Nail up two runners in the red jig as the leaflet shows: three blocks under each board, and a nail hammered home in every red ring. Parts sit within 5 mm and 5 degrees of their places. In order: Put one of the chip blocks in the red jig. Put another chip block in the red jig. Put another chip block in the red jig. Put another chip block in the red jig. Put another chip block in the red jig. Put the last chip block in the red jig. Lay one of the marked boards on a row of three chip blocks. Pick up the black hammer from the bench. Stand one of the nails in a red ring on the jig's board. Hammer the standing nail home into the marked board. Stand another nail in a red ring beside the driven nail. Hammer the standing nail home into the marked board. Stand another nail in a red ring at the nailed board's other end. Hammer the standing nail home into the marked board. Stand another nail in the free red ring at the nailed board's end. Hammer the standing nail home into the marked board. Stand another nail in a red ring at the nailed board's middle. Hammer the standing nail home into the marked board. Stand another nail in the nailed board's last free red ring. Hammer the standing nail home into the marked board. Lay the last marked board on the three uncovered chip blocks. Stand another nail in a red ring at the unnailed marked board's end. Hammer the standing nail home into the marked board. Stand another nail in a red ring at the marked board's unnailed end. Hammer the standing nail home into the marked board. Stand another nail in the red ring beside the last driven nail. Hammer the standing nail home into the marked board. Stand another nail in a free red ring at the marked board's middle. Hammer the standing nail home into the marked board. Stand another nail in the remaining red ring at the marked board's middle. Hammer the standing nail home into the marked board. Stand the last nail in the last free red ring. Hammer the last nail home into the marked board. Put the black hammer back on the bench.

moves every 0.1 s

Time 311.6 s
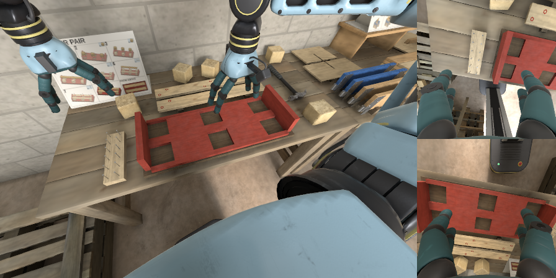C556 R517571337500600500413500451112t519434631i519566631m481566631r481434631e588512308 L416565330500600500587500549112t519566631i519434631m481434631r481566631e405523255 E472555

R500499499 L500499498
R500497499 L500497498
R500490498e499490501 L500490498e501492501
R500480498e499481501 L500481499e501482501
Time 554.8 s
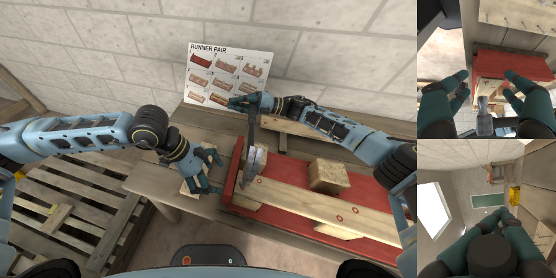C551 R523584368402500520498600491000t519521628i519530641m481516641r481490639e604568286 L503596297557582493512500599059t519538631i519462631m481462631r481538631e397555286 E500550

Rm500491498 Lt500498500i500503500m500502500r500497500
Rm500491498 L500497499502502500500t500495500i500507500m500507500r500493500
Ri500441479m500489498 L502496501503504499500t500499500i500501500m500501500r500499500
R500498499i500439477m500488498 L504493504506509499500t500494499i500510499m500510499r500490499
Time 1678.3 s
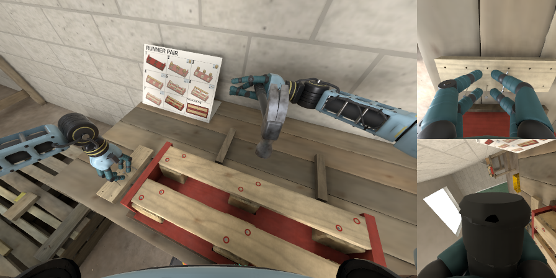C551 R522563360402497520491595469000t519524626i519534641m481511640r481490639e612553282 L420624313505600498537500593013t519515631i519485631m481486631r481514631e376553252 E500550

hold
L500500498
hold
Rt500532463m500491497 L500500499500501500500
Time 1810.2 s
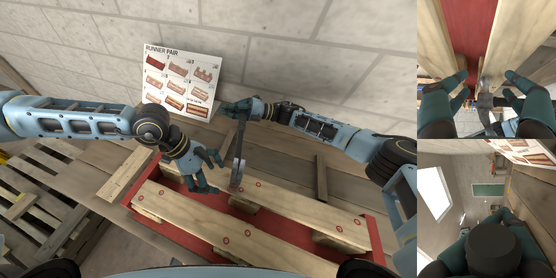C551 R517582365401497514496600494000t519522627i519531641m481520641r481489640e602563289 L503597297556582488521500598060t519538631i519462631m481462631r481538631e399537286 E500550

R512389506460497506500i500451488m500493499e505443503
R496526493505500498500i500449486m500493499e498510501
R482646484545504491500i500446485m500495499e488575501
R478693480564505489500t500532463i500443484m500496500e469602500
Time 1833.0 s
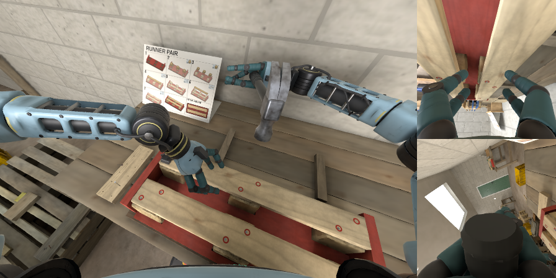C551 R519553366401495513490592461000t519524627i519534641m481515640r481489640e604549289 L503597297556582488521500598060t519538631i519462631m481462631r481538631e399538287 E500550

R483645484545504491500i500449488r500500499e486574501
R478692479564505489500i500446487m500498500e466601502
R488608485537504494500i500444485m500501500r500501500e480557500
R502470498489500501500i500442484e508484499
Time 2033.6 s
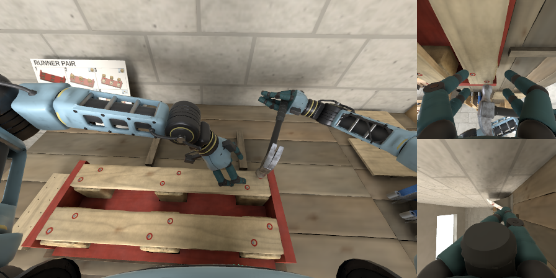C551 R554576372410492542490599498000t519524626i519535641m481517640r481488640e615557276 L519597303557582498503500600059t519538631i519463631m481462631r481538631e412538295 E500550

R495571508520502489500i500459493m500495500e474537523
R495600513527502486500t500531465i500456492m500497500e465550531
R497553507514502493500i500453491m500498500e481528517
R501454494486500507500t500530465i500449489e516476489
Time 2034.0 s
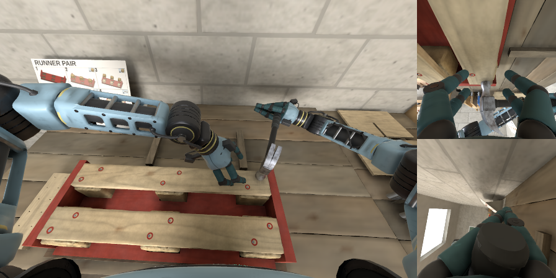C551 R553597375410492542499599516000t519525626i519536641m481512640r481487640e607567282 L519598303557582498503500600059t519538631i519463631m481462631r481538631e413538295 E500550

R504382482466498517500i500447488e535444470
R502426486480499510500i500444486m500498499e521467483
R497532501509501495500t500531464i500443484m500491499e486519514
R494601512526502485500t500531464i500442484m500492498e465551532 Le500504500
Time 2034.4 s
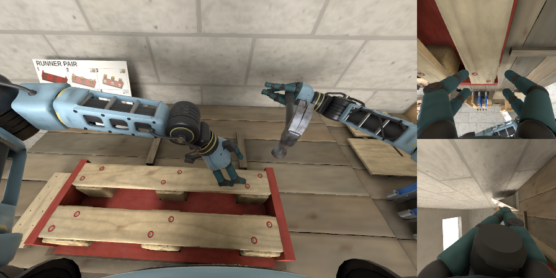C551 R554577374410492543491600499000t519524626i519534641m481512640r481488640e615558279 L519597304557582499503499600059t519538631i519463631m481462631r481538631e413538297 E500550

R495585512523502488500i500441483m500498500e469544527
R499524502502502497500e495510504
R504471489478501504500e519476487
R507454485471500506500i500440482r500501500e524468482
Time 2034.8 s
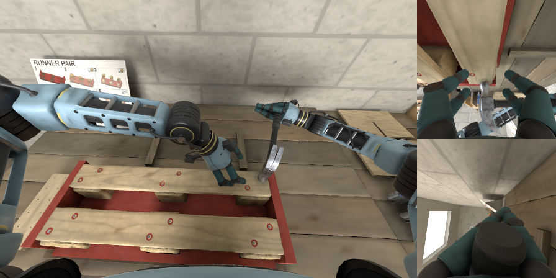C551 R553594374410495542497600507000t519524626i519534641m481510640r481488640e610564281 L519597303557582498503500600059t519538631i519463631m481462631r481538631e413538295 E500550

R505466489478501504500m500498499e516476488
Rm500494499e506490495
Rm500493499
hold
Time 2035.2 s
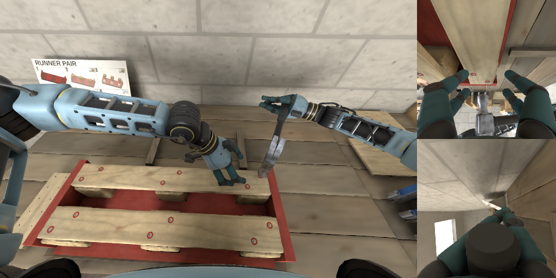C551 R555587372410499544495599491000t519524626i519534641m481517641r481488640e614559277 L519597304557582498503500600059t519538631i519463631m481462631r481538631e413539296 E500550

hold
R499497497496499501500
R499494498496499502500m500490498
R499480501496499504500m500488498e499494503
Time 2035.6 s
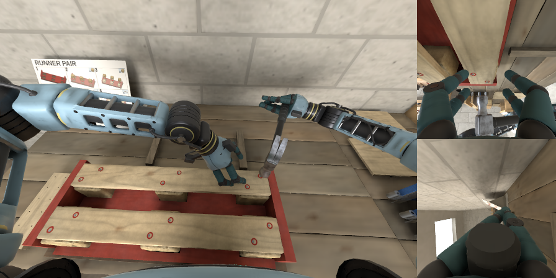C551 R555586372410498543495600492000t519524626i519534641m481518641r481488640e614559277 L519597303557582499503500600059t519538631i519463631m481462631r481538631e413538296 E500550

R502456505493499507500m500488498e500486504
R510400509475498516500m500488497e503463499 Le500499500
R516369509461497521500m500486497e502449499
R506445501481499509500e502479499
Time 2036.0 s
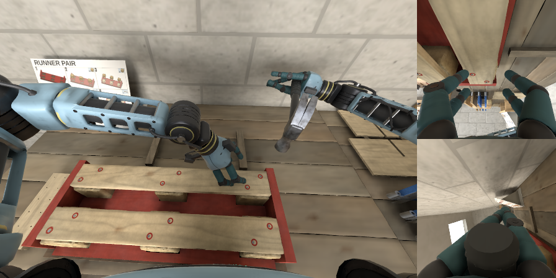C551 R558559375409493542481595475000t519524627i519533641m481513640r481488640e615549276 L519597303557582498503500600059t519538631i519463631m481462631r481538631e412538295 E500550

R489566492515502490500m500488497e495526506
R475665489545505476500m500491498e481570518
R474677489551505474500m500502501e467582522
R489569494519504489500m500506502e489532509
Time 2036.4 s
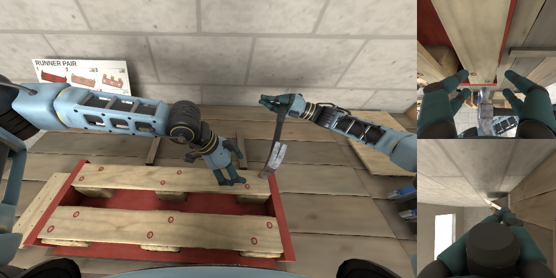C551 R554586374409494541494600502000t519523627i519533641m481504638r481487640e610565282 L519597304557582499503500600059t519538631i519463631m481462631r481538631e413538296 E500550

R507435500478500509500i500445485m500505501e515469491
R522337505451496522500i500442483r500503499e526426482 Le499501500
R524325505447495526500i500441482r500502500e514427488
R509431500475498511500i500466495m500493499e505473496
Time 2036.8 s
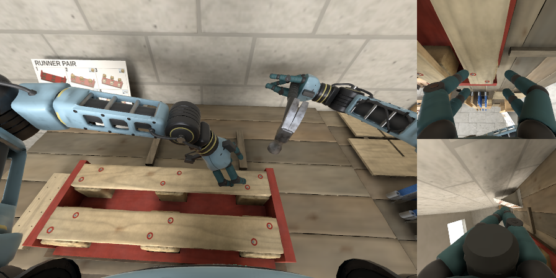C551 R558560375409493542481595475000t519523627i519532641m481518641r481487640e615549277 L519597303557582499503500600059t519538631i519463631m481462631r481538631e413538296 E500550

R489564494515502490500i500464494m500495499e495526507
R476665490546505475500i500460493m500495499e482570519
R474675488552505474500i500454492e468581523
R489568492521503490500i500451491e488532508
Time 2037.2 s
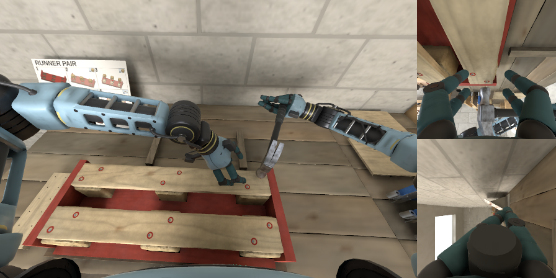C551 R553594373409494542497600508000t519526625i519537641m481513640r481488640e610564281 L519597304557582498503500600059t519538631i519463631m481462631r481538631e413538295 E500550

R507434500480500509500i500448490e514470491
R522337505452496522500i500445488r500503500e526427482 Le500499500
R525325505447495525500i500443487m500500501r500502500e515428487 Le500505501
R509430500476498511500i500456492e505472496
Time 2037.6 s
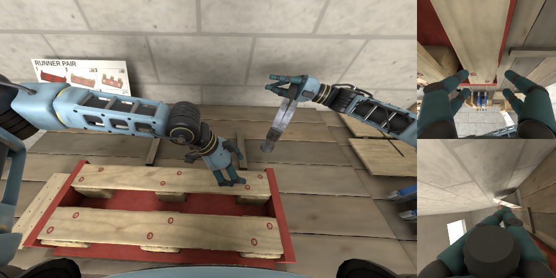C551 R558561375409494542482595475000t519524626i519534641m481519641r481487640e615550277 L519597303557582499503500600059t519538631i519463631m481462631r481538631e413538296 E500550

R489563494516502491500i500454491e495525506
R475663491547505476500i500451490m500492499e481570519
R474674488552505474500i500447488m500496499e468582523
R489566492520503489500t499530465i500445487m500501500e489532508
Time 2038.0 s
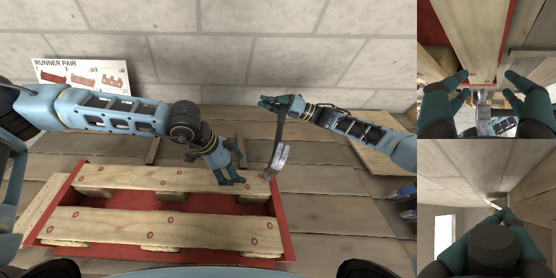C551 R553594373409494542497600509000t519525626i519535641m481514640r481488640e610564281 L519597304557582498503500600059t519538631i519463631m481462631r481538631e412539295 E500550

R506435499479500509500i500442485m500498500e515469489
R521337506453497522500i500441484r500504499e526428481 Le500500500
R524325506448496526500i500441483m500499500e515427486
R509430500481498510500t500532464i500470496m500492499e505471495
